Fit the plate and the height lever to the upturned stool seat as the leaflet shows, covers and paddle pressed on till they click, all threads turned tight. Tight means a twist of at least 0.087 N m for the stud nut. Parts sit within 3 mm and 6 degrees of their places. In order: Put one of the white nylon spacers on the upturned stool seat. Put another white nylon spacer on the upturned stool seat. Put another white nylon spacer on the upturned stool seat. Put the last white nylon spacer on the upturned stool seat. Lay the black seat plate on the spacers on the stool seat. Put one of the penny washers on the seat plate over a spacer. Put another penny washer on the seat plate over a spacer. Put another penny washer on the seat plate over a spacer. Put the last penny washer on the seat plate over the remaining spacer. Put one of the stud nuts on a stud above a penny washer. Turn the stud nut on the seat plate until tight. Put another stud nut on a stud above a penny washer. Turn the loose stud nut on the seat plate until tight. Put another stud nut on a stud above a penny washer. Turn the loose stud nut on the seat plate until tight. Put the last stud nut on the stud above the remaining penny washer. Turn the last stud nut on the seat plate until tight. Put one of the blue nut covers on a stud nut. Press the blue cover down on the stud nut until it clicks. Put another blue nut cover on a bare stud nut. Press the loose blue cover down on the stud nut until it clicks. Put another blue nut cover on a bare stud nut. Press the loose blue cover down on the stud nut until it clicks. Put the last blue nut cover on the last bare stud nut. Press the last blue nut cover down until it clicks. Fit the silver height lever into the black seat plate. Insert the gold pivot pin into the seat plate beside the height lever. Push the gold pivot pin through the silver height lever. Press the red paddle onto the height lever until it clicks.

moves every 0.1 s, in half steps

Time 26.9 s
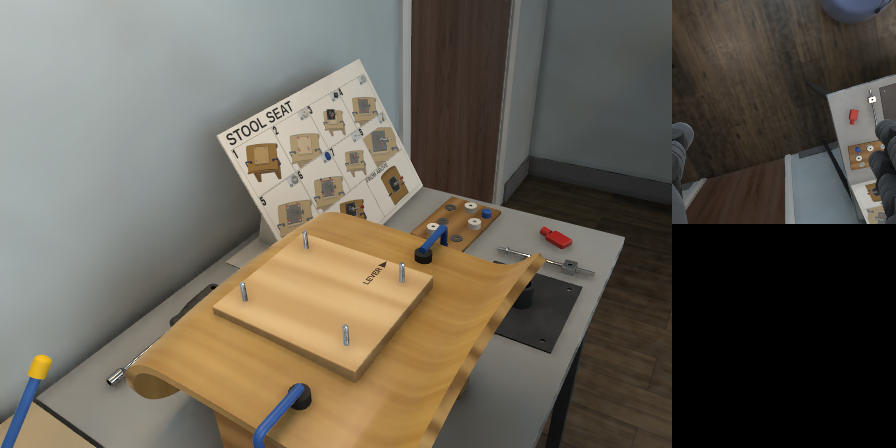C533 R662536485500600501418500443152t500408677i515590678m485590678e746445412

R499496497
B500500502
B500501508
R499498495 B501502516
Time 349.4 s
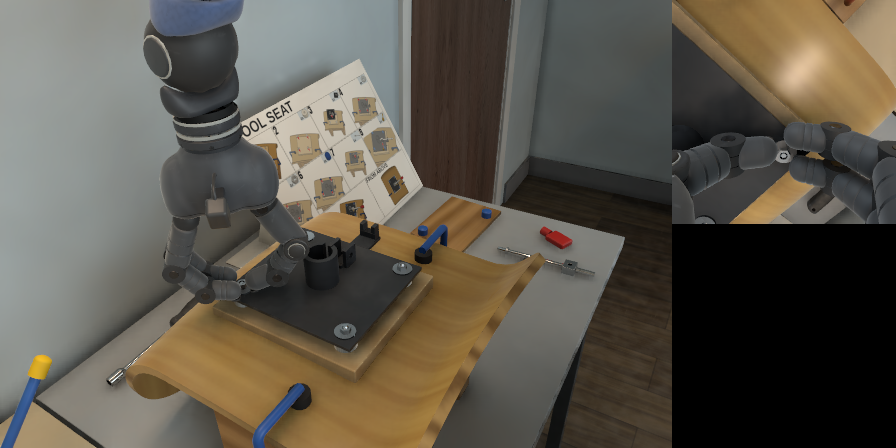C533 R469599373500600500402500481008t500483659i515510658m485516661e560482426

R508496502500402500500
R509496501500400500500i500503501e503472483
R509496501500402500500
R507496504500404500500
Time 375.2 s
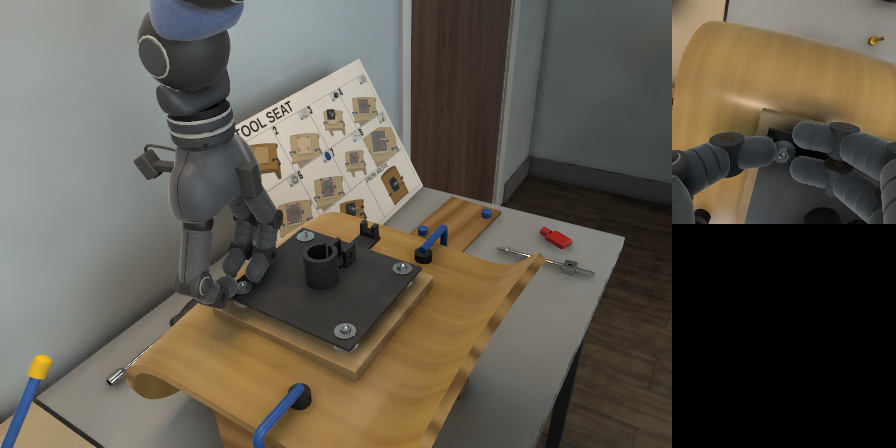C533 R466600376500600500540500592011t500482659i515516660m485516661e559450395

R502498492500396500500e484474452
R502496492498420499500
R504496498499462502500
R504496500499490502500
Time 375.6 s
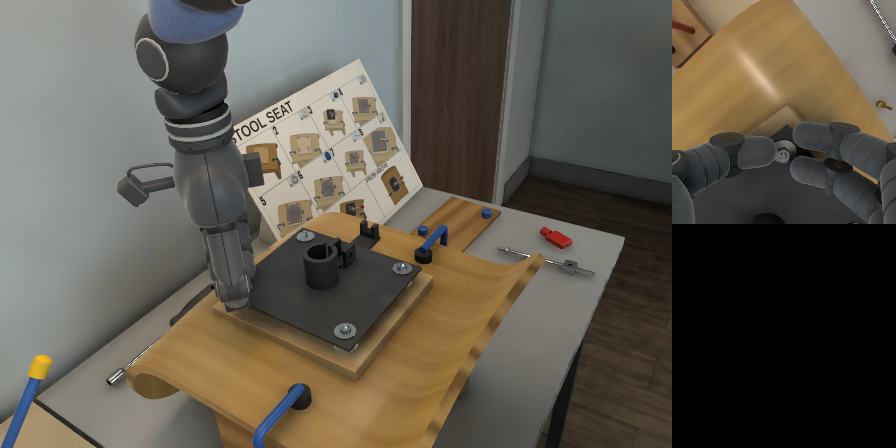C533 R466600375500600501476499597011t500482659i515516660m485516661e558445387

hold
R501496498
hold
hold
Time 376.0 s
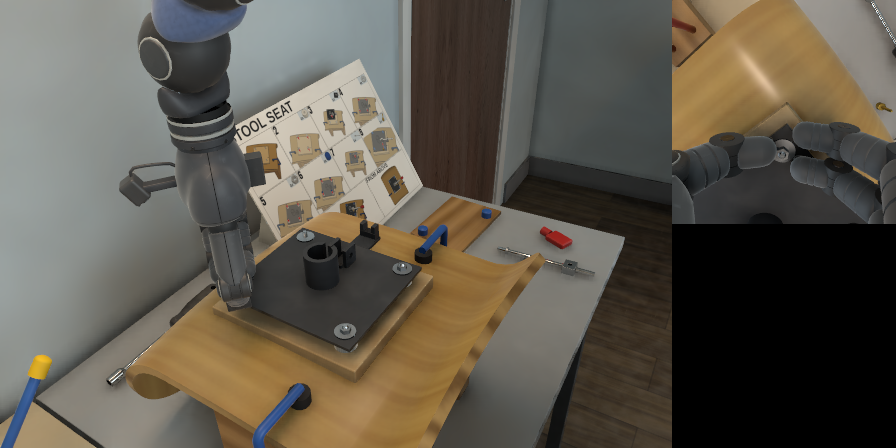C533 R466600375500600500475500597011t500482659i515516660m485516661e558445388

R502496497
R502496497
hold
hold
Rt500505499i500495500m500494499
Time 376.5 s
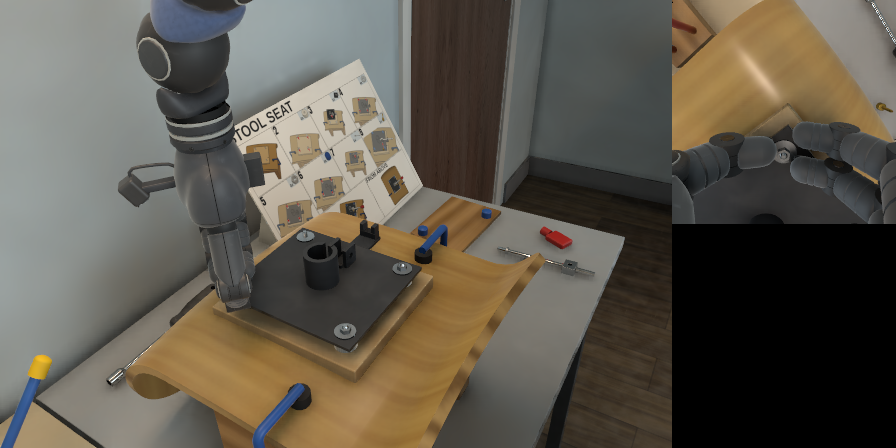C533 R466600374500600500476500597011t500483659i515516660m485516661e558445388

hold
Rt500505500i500495500m500495500
Rt500504500i500495500m500499500
Rt500498500i500495500m500500499
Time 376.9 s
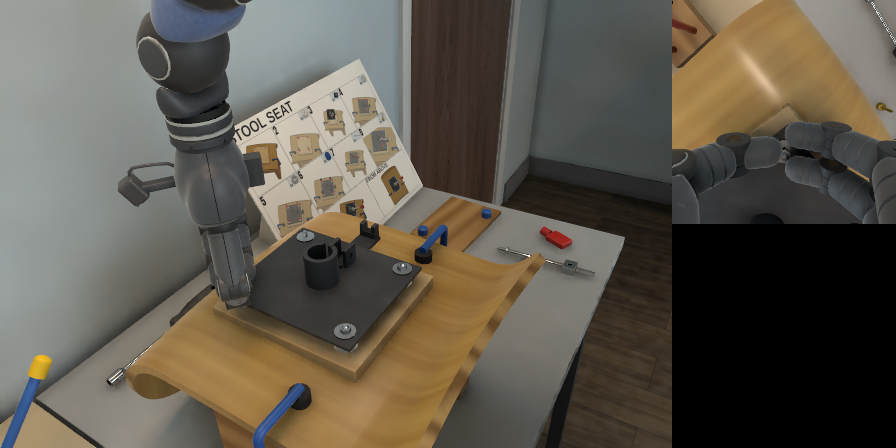C533 R466600374500600500476500597001t500487659i515509660m485512661e558445388

Rt500500499i500500499m500498499
Rt500502498i500500499m500496498
Rt500505497i500499498m500495497
R501498498500514500500m500495498e495522529
R502498501500540500500t500505497i500498499m500494497e500554576
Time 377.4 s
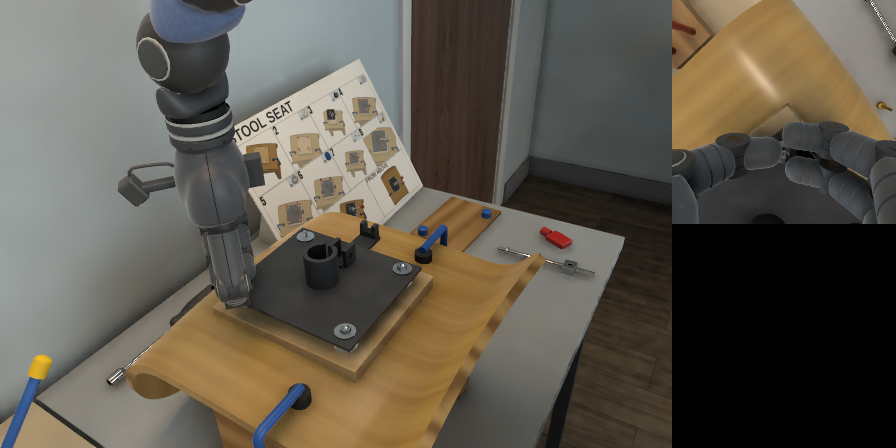C533 R466600374500600500479500598000t500487658i515508658m485513660e558446390

R502498504500568500500e504568594
R503498506500590500500m500493497
R504498505503600499500
R505498503503604499500
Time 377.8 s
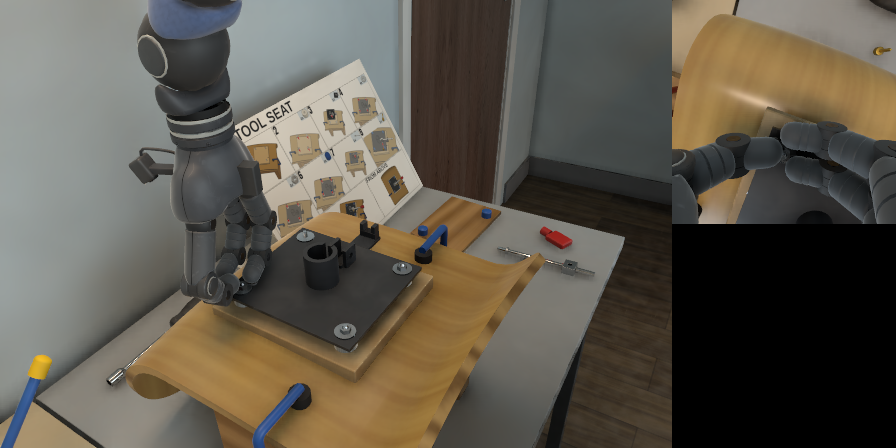C533 R466600376500600500539500592000t500487658i515507658m485512661e559457405

R507498504502602501500
R508498502502602501500
R508498502500600500500
R509498501500598500500
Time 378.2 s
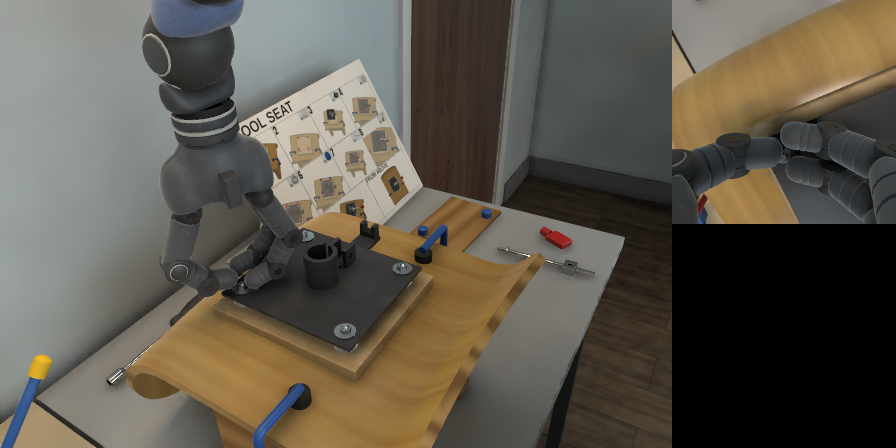C533 R467600377500600500592500540000t500487658i515507658m485512661e561464413

R510498499502600501500
R508498498503598499500
R509498496500600500500
R509498496500596500500
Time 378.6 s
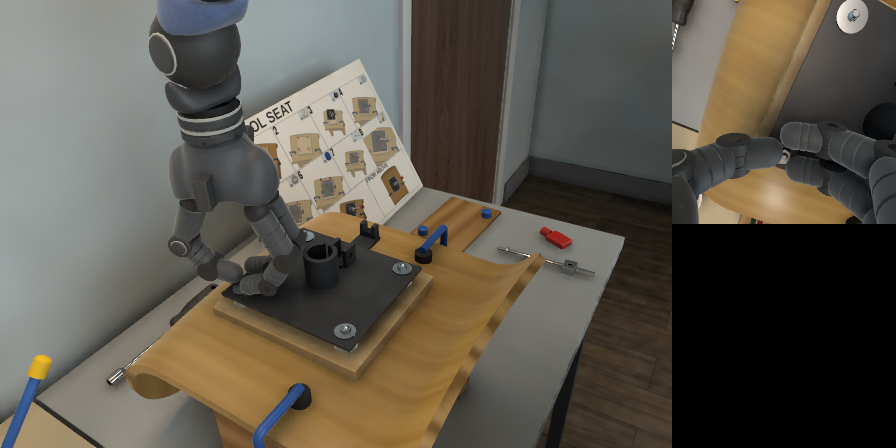C533 R468600377500600500597500476000t500487658i515507658m485512661e562471419

R507498495500590500500
R506498494501586498500e494512506
R506498494501588498500e495510504
R505498491502592501500e494520510
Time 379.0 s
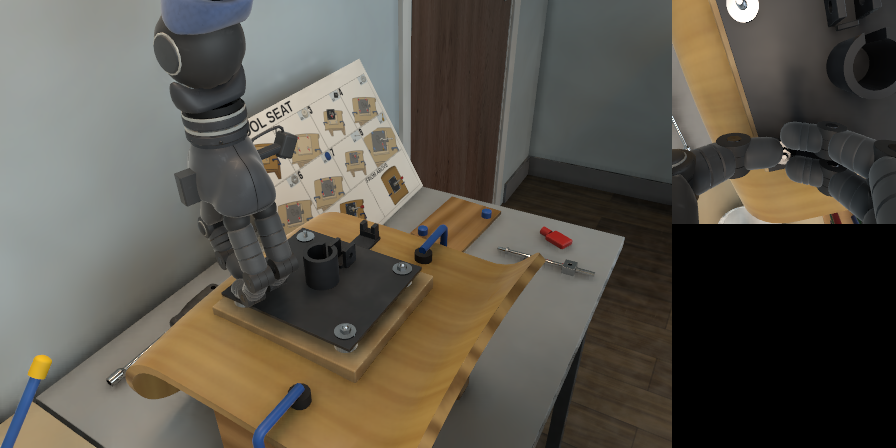C533 R470600376500600499554499416000t500487658i515507658m485512661e562474422

R505498491502594501500
R504498493500594500500
R502498492500594500500
R501498491500594500500
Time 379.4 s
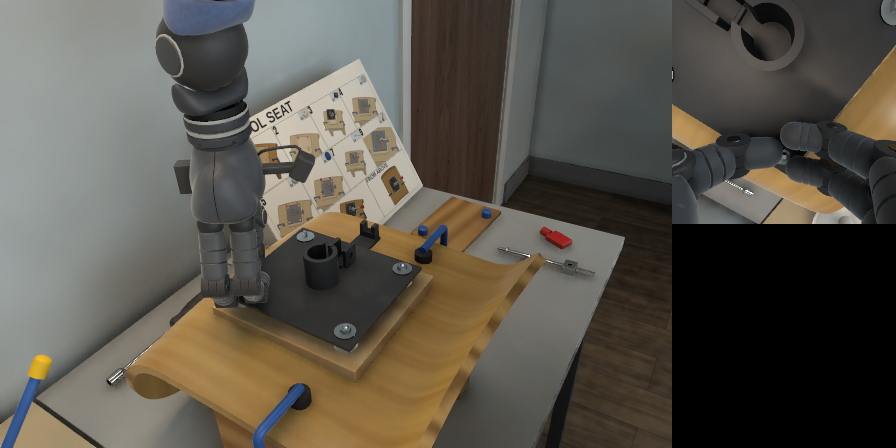C533 R470600375500600500486500401000t500487658i515507658m485512661e562480426

R500498493500594500500
R500498493502594501500
R497498494502594501500t500505498i500499500m500492496
R497498494500594500500
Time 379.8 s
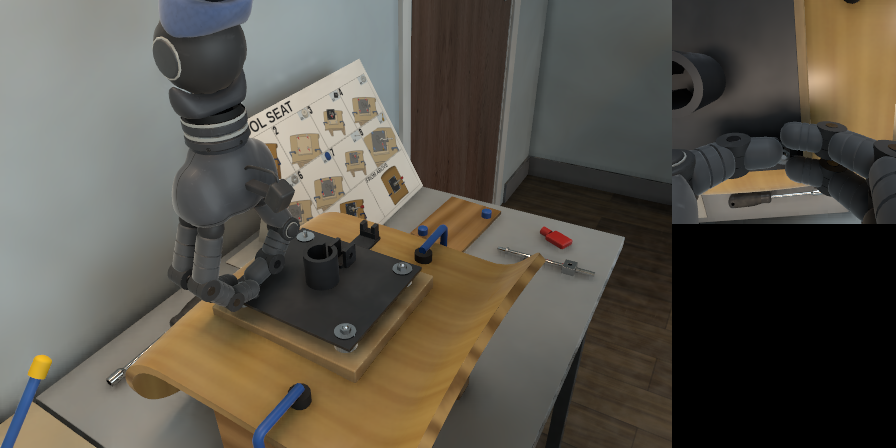C533 R469600374499600500425500433000t500487658i515506658m485512661e560485428

R496498495500596500500
R495498497500598500500
R497498498500598500500
R496498500500598500500
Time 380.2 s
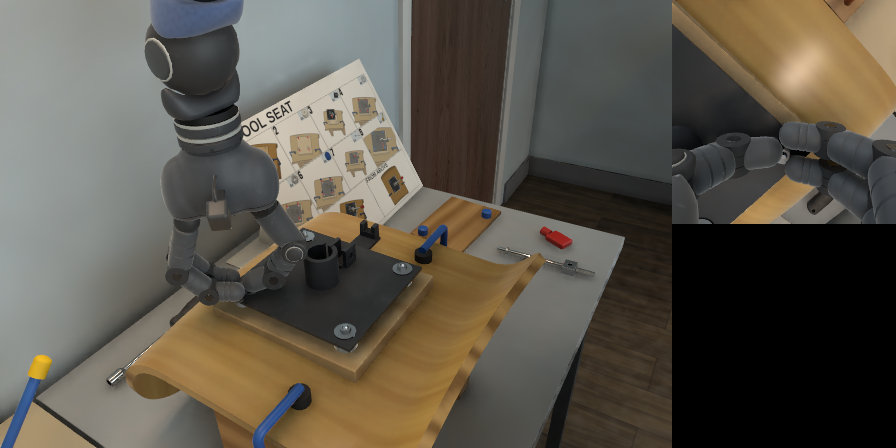C533 R468600373500600500400500499000t500487659i515506658m485512661e558488429

R496498500500584500500
R498498499502546501500
hold
hold
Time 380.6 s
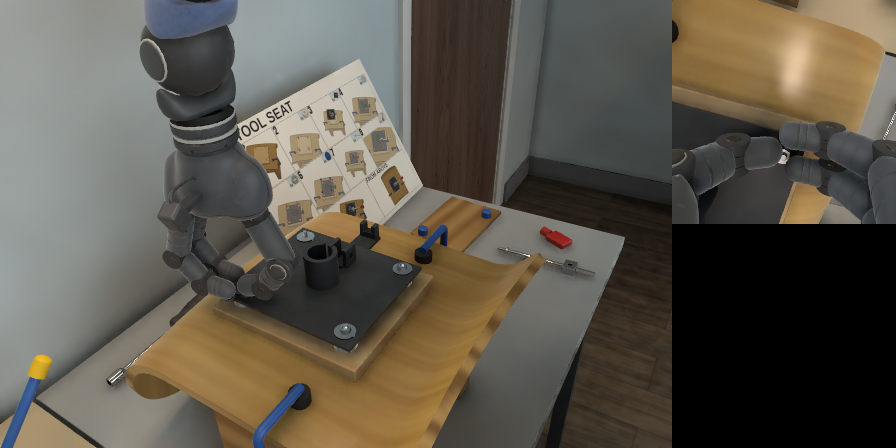C533 R467600373500600500408500538000t500487659i515506658m485512661e557490430

R503498499500492500500t500504498m500494496e501496498
R504498498500484500500t500502499m500497498e503480490
R504498498500466500500t500499500i500501500m500501500e505468484
R505496499500446500500t500498500i500502500m500502500
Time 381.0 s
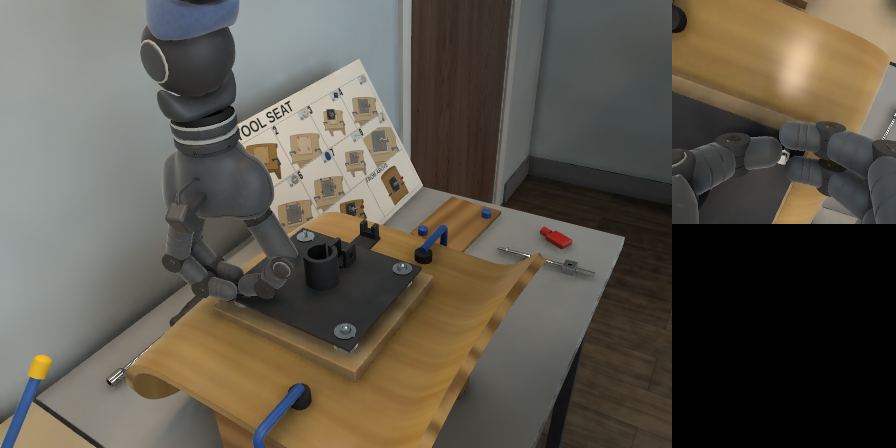C533 R468600373500600500403500525000t500487659i515506658m485512660e558485427

R507496500500426500500t500497500i500504500m500504501
R509498501497410501500t500496500i500507501m500505500
R509496501497404501500i500507502m500503500e507482492
R509496501500402500500i500505501m500503500
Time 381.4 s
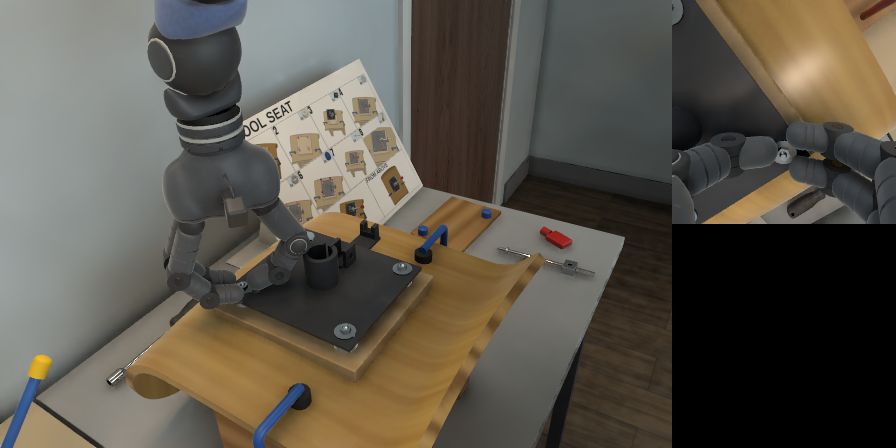C533 R469600373500600499407499464008t500483659i515512659m485516660e560481426

R509496501500402500500
R508498502500404500500i500502501m500501500
R507498504500402500500m500499500
R505496503500402500500
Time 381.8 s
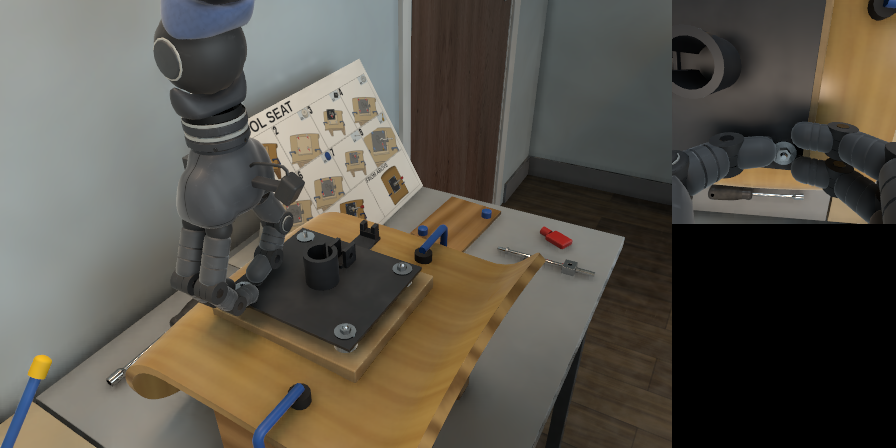C533 R470600374500600500455500411011t500482659i515515660m485517660e561476423

R504496505498402499500
R501496505498404499500
R502498504500424500500
R502498501500464500500
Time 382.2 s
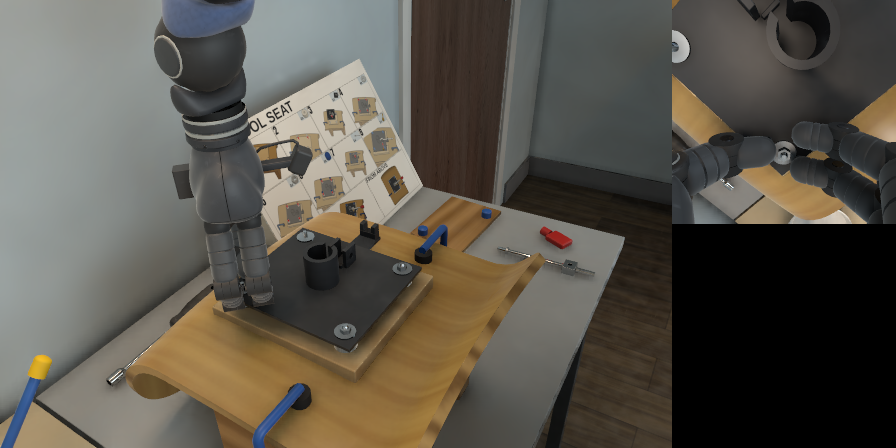C533 R470600375500600500520499402011t500482659i515515660m485516660e562471419

R503496499
Re497500498
hold
R504498498502500501500
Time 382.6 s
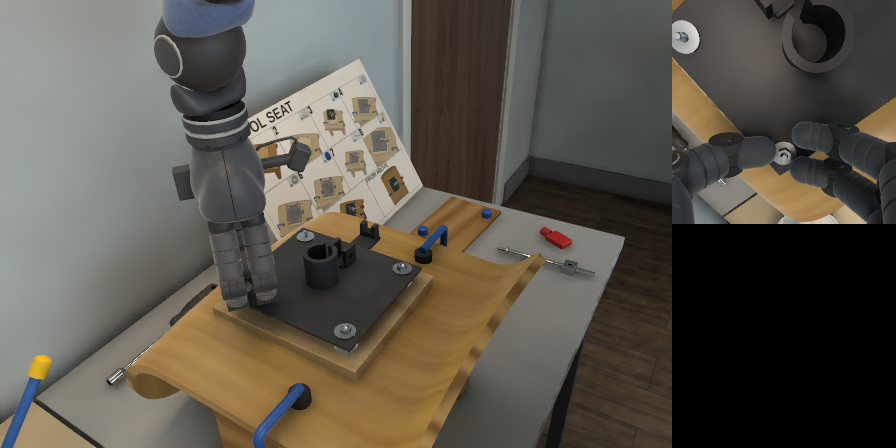C533 R470600376501600499524499403011t500482659i515515660m485516660e562470419

Ri500501500
hold
Rt500505500i500495500m500495500
Ri500495500
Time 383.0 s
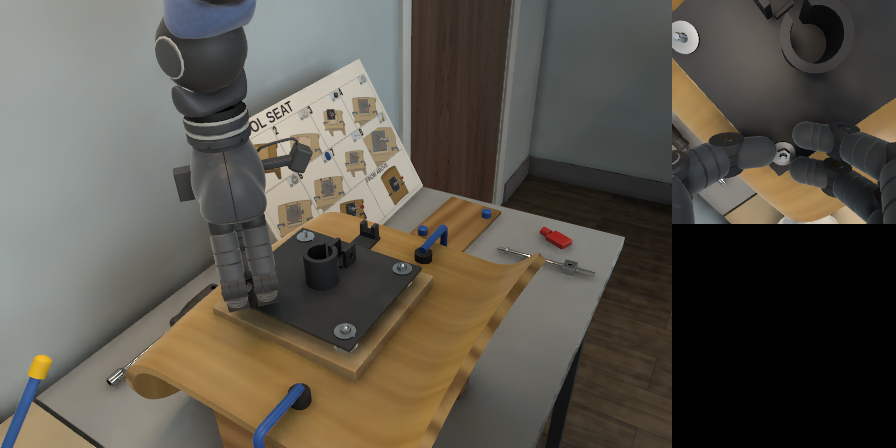C533 R470600375500600500524500403009t500483659i515515660m485515660e562470418

Rt500505500i500495500m500495500
Rt500504500i500495500m500498500
Rt500499500i500499500m500499500
Rt500507495i500495497m500493496
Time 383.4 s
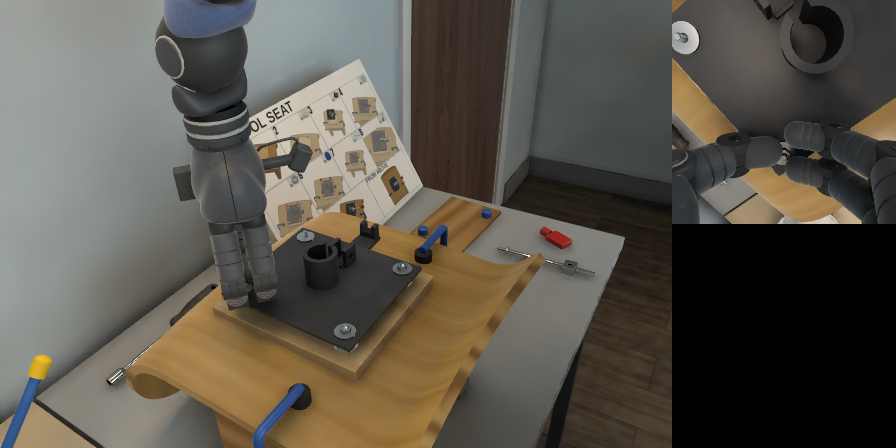C533 R470600375500600500524500403001t500487659i515509660m485512661e562470418

Rt500515489i500489493m500486492
Rt500521485i500485490m500481489
R501496498500512500500t500520485
R503496495500534500500t500522484i500491495m500478487
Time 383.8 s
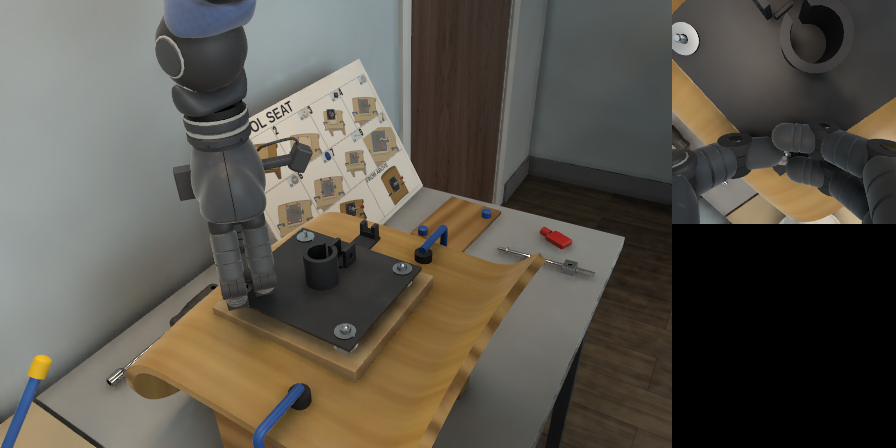C533 R470600376500600500521500402000t500488659i515501655m485513661e562470419

R501498494500556500500m500477487
R502498492500574500500
R501498491502584501500t500522484i500491495
R498498492502586501500
